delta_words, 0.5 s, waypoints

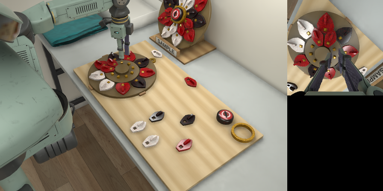R -97 694 950, 0 100 -1, 30 1 96, 19. Base. Camera 787, -1 71 71, 100 2 0

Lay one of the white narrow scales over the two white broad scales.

R right 135 down 10 away 68 cw 31 B500500500
